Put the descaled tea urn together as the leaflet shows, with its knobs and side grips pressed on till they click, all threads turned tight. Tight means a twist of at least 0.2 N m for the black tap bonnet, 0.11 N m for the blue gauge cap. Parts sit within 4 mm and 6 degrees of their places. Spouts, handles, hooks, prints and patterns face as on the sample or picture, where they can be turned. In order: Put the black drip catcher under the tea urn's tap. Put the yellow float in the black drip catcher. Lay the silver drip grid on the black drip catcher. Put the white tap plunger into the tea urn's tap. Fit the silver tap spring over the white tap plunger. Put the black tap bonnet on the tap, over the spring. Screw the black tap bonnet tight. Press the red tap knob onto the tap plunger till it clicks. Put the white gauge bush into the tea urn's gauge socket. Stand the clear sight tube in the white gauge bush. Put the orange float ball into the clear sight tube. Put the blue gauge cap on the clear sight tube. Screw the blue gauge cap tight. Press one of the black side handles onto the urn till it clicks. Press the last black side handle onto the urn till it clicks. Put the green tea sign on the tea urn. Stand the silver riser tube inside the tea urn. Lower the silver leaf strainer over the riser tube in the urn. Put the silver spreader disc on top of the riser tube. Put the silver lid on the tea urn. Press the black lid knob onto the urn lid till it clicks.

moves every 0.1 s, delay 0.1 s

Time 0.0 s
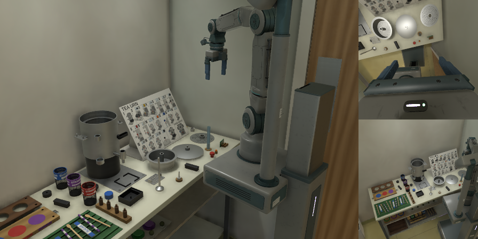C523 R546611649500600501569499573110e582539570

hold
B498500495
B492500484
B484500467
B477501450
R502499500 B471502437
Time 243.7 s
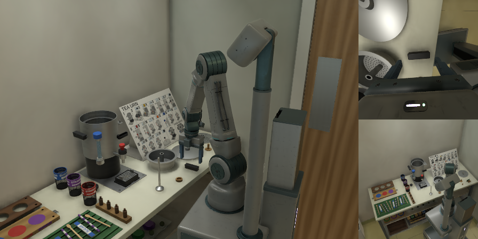C523 R517704609499600500587501451088e532577557

R500503500
hold
hold
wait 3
R500506500
R500513500
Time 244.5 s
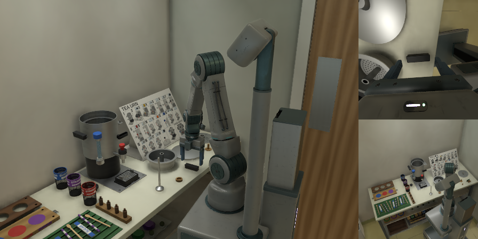C523 R517706609499600500587501451088e531577558

R500516499
R500514500
R500511500
R500507500
hold
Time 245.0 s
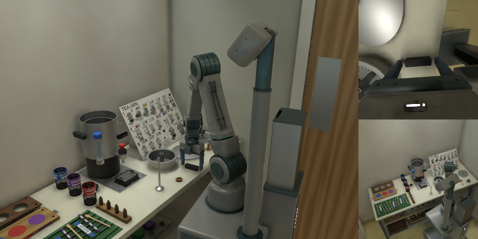C523 R517713609500600500587501451088e528580564

R500500500
hold
R500500500500501500460
R500500500500501500460
R500500500500500500460
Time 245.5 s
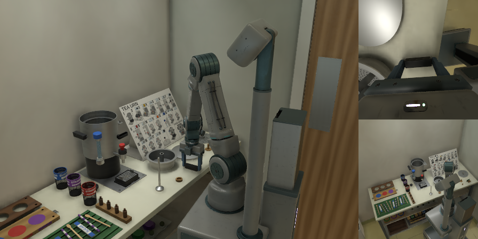C523 R517713609499600500587501450069e528580564

R500500500500499500490
R500500500500500500490
R500500500500500500490
hold
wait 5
R499490500
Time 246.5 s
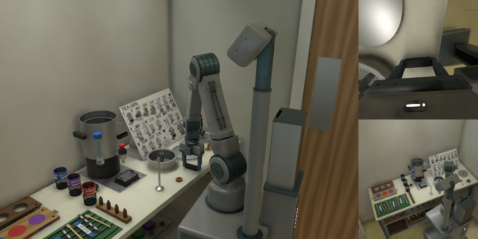C523 R517713609499600500587501450069e528580564

R497479501
R489468503
R481462505500501500500
R471458507
R465458508500502500500
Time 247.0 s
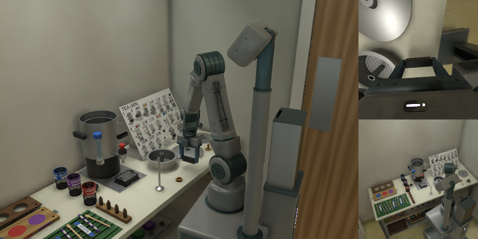C523 R511699610499600501586501450069e533576553

R459460510
R457462511500502500500
R455464511
R454466511500501500500
R453467511500501500500
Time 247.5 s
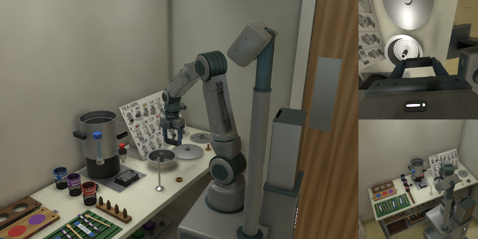C523 R492680614500600501585501447069e532575550

R453468511
R453469511500501501500
R452470512500502501500
R452470512
R451471512500501500500
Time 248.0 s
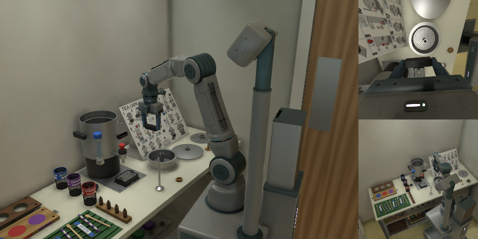C523 R464661619499600500583501445069e518580555

R450473512500501500500
R449475512500502500500
R450480512
R453486512500501501500
R462496510
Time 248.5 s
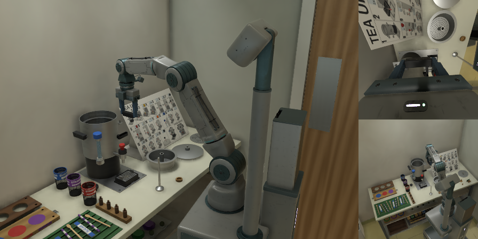C523 R438648624500600500582500443069e500592564

R472506508
R484512505
R493513502
R498508501
R500503500
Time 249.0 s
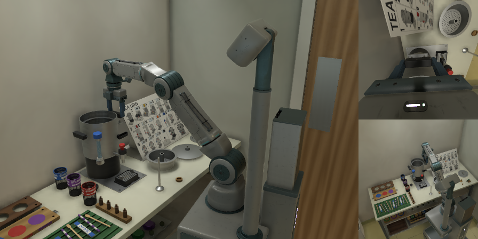C523 R428652626499600500582501443069e494598568

hold
hold
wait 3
R500501500500501500500
R500503500
R500505500
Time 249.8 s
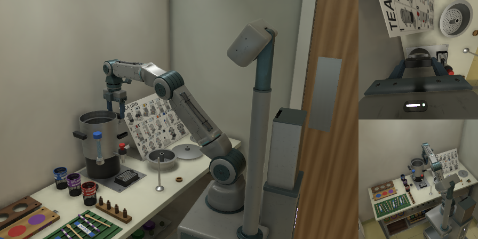C523 R428653626499600500582501442069e494598568

R500505500
R500504500
R500503500
R500502500
R500502500
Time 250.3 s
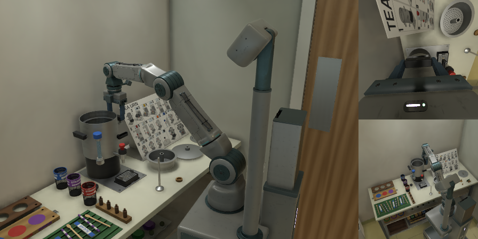C523 R428655626499600500581501442069e494598568

R501503500
R501504500
R500504500
R500504500
R500503500
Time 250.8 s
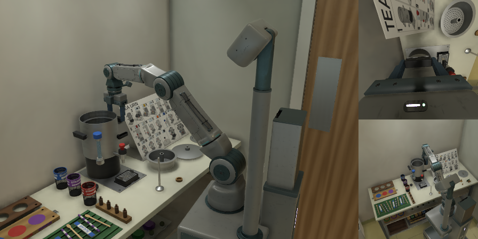C523 R428657626499600500581501442069e494598568

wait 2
R500501500
R500503500
R500506500
R500508500
R500510500
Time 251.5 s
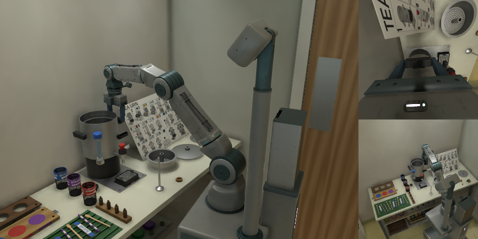C523 R428657626499600500581501442069e494598568

R500512500
R500515500
R500517500
R500519500
R501521500
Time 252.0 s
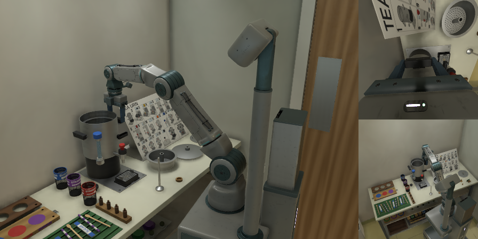C523 R427658626498600501582502442069e494598568

R501522500
R499501501
hold
R500501500500500500500
hold
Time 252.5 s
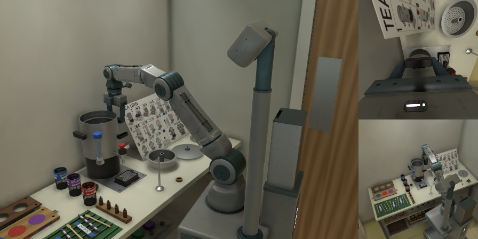C523 R427658626499600501581501442069e494598567

hold
hold
R500501500500500500510
R501501500500500500508
hold
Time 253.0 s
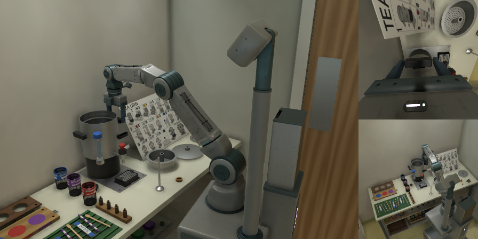C523 R428658626499600500581501442077e494598567

hold
hold
hold
R500491500
R501482500
R505481501
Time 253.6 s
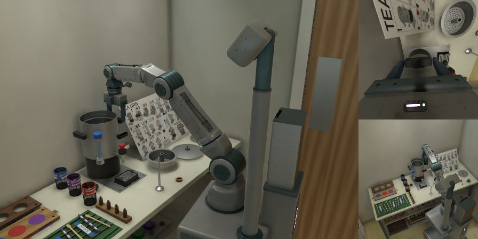C523 R428654626499600501582501442077e494598567

R511487503500499499500
R521495506500496499500
R532502509501493499500
R544507511502488499500
R551511513502483499487
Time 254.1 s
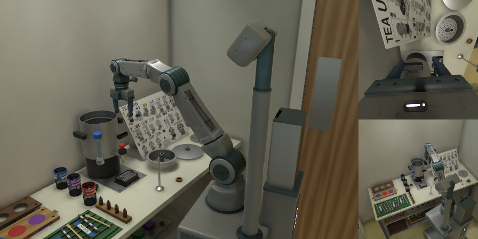C523 R441653630500600502587501451077e502592566

R554514514502481499500
R554516515503481498500
R554517514503481498500
R554517514503481499500
R554517514503480499500
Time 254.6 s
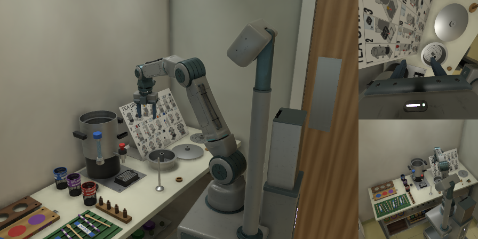C523 R469661639500600507599501483064e517583564

R553517514503480499500
R552517514503481500500
R553518514503481500500
R553518514503481500500
R552519514503480500500
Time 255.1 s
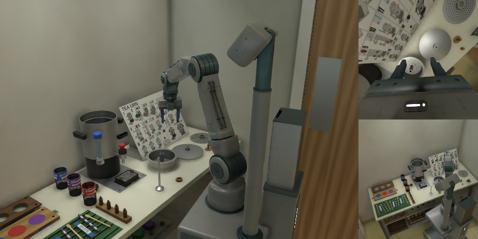C523 R496670648497599513598501519064e528580565

R552519514504480500500
R552519514504480501500
R551519514503481501500
R552519514503481501500
R551520513503480501500
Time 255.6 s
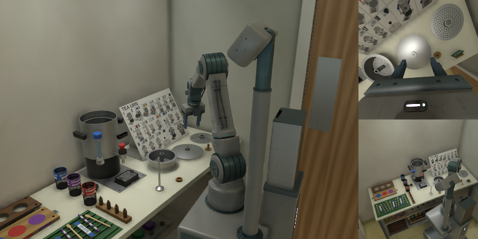C523 R523681656490598516586500551064e538580570

R551520513503480501500
R550521514502480502500
R550521514502480502500
R549522514503481502500
R546523513503483502500
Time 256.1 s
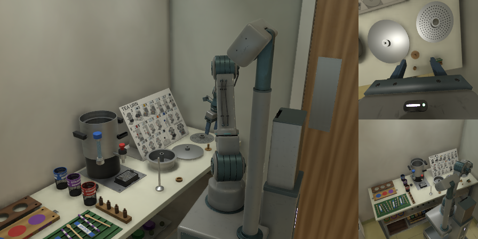C523 R549692664481597515562500578064e551586583

R539521511502487501500
R530519509501491501500
R518516506
R509514504
R503508502
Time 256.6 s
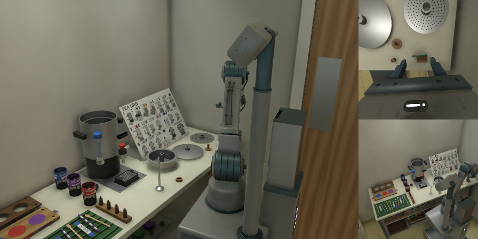C523 R562701669477596514551499586064e560593592

hold
hold
hold
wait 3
R498507502500499500500
R497513503
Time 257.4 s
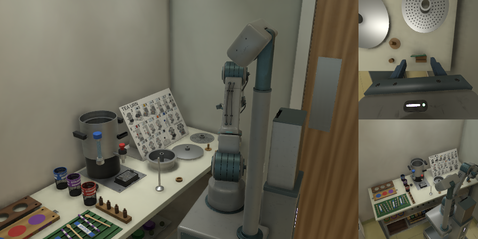C523 R563702670478596514551499586064e560593592

R496517503
R496515502
R497511501
R498507501
hold
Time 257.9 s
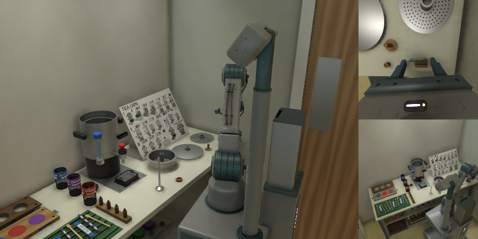C523 R561710671478596514551499586064e561597596

hold
R500500500500500500477
hold
hold
hold
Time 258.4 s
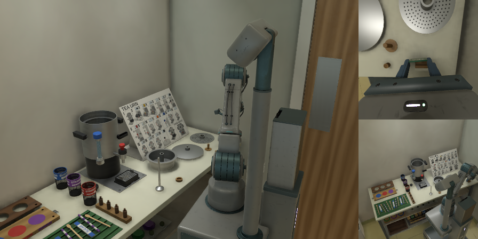C523 R561710671478596514551499586045e561597597

hold
R500500500500500500494
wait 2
R500491500
R499483500
R494479497
R488481494
R478481488
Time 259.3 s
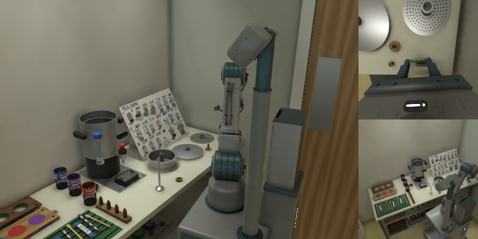C523 R558703670478596514551499586045e559593592

R469479484
R461478480
R457478478500501500500
R455479476
R454479476499501500500
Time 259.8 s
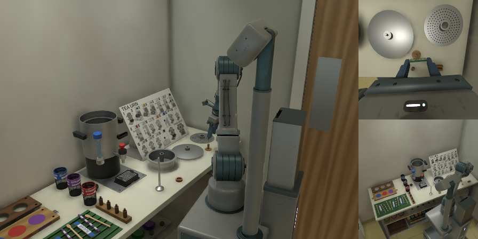C523 R541693660478596515551499586045e552585582

R454480476499501500500
R454481477
R454481476500501500500
R454481476
R454481476500501501500
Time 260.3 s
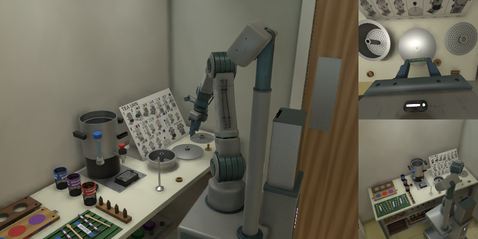C523 R515681645478597515553499585045e543577564

R454482476
R454482477500501500500
R453482477
R453482476500501500500
R454482476
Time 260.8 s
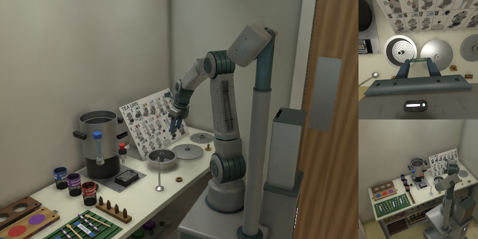C523 R491672631478596515555499584045e540575553

R453483476
R453483477500501501500
R453484476
R453484476500501500500
R453485476499501500500
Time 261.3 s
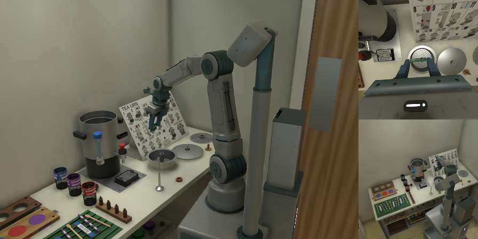C523 R467663618478596516556499583045e537574549

R453486476
R454487476500501500500
R456489478
R462492481
R470496484
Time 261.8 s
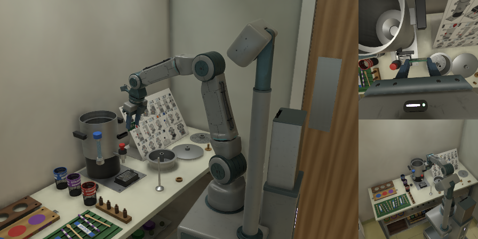C523 R445657605479596516557499582045e529576551

R479501489
R487504493500500501500
R494504497
hold
hold
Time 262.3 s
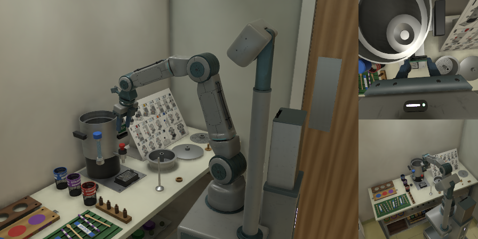C523 R439658601478596516557500582045e526577551

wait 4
R501501500
R501503500500501500500
R502504500
R501505500
R500504500
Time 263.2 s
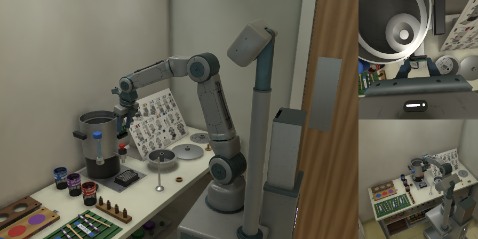C523 R439659601478596516558500582045e526577551

R499503500
R499502500
R499503501
R499503501
R499503501
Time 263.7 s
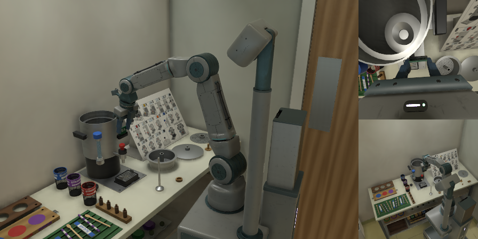C523 R439661601478596516558500582045e525577552

R500503500
R500504500
R500503500
R500502500
R500502500
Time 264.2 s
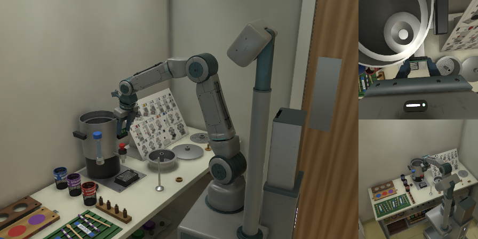C523 R439662601478596516558500582045e525577552

R500503500
R500503500
hold
hold
R500500500500500500510
R500500500500500500508
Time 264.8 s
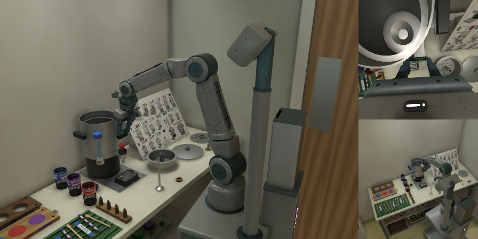C523 R439663601478596516558500582045e524577553

hold
hold
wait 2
R502493499
R504487497
R506486496
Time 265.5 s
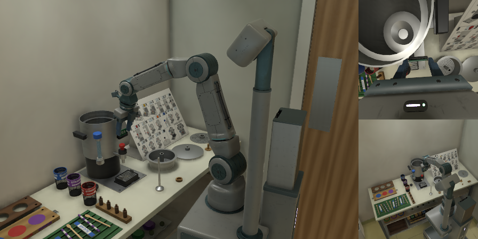C523 R439661601478596516558500581053e526577551

R508491494
R512499491
R516507487
R518511486
R518511487
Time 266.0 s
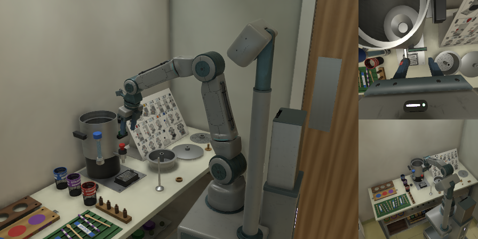C523 R446661596478596516558500582053e532575547

R515508489
R510504492
R505502496
hold
hold
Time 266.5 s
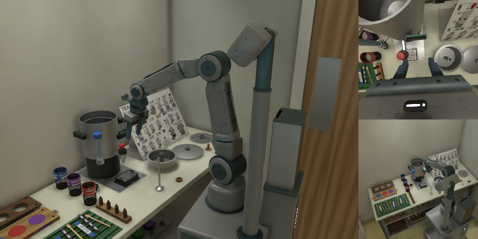C523 R451663593478596516558500582053e535574544

hold
R500498500
R500492500e500492501
R500484500e500483501
R500477500e501477501
R500473500e502477499
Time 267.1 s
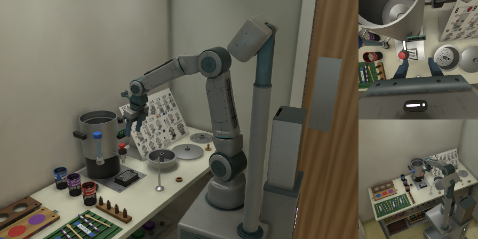C523 R451657593478596516558500582053e535568544

R500473500e501478499
R500476500e500478499
R500479500e500478500
R500479500e500478500
R500481500e499479501
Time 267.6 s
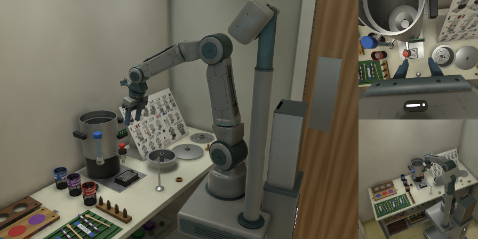C523 R451645593478596516558500582053e536556544

R500486500e498479502
R500494500
hold
R500500500
hold
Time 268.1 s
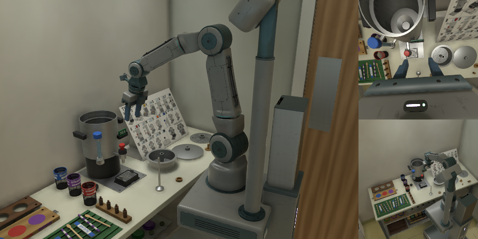C523 R451641593478596516558500582053e535551544

hold
R506502494500503500500
R512504488500506499500
R518507482499510499500
R521510479499513499500
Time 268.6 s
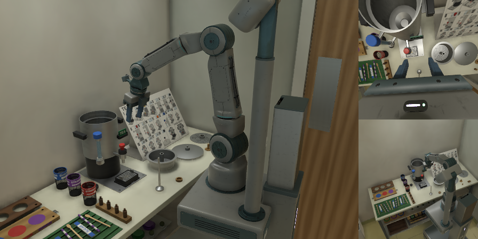C523 R455643588480596517564500577053e538550541

R523513476498516499500
R525515474498518498473
R525518474498519498500
R524521474498519499500
R523522475498519499500
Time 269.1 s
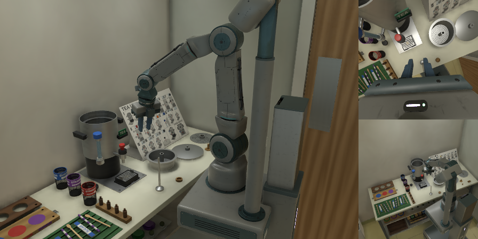C523 R468652576487597519585501553026e545550534

R523524476498519499500
R521525478498518499500
R519525480498517499500
R515525485498515499500
R511523490498512500500
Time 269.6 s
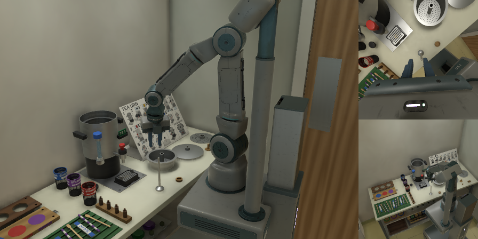C523 R479665566495598519597500524026e545550533

R506520495498507500500
R503515498499503500500
R501509500
hold
hold
